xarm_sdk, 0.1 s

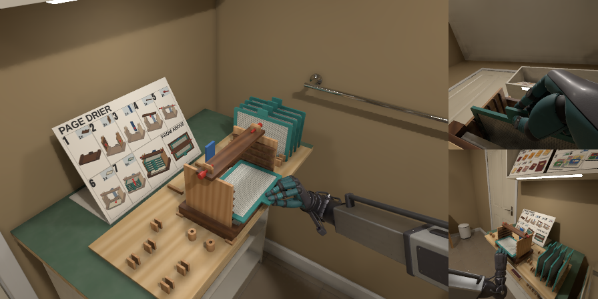R 686 -97 76, 57 82 1, -10 6 99, 1, tips 15 38 122, 23 55 121, 6 53 123, -8 29 64, -17 31 56. Base. Camera 351 481 695, 54 -61 -57, -74 -67 2
arm.set_servo_cartesian([686.3, -96.8, 76.1, 89.3, 6.7, 145.3])
arm.set_gripper_position(6)
arm.move_thumb(15.0, 38.5, 122.5)
arm.move_index(23.3, 55.4, 121.3)
arm.move_middle(5.9, 52.9, 123.2)
arm.move_ring(-7.6, 28.8, 63.8)
arm.move_little(-17.0, 31.3, 56.3)
base.move(0.0, 0.0, 0.0)

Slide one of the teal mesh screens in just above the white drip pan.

arm.set_servo_cartesian([691.4, -96.0, 72.9, 89.3, 6.6, 145.1])
arm.set_gripper_position(0)
arm.move_thumb(16.0, 38.5, 122.5)
arm.move_index(23.3, 56.4, 121.3)
arm.move_middle(6.9, 52.9, 123.2)
arm.move_ring(-7.6, 28.8, 64.8)
arm.move_little(-16.4, 30.8, 57.8)
base.move(-0.1, 0.0, 0.0)
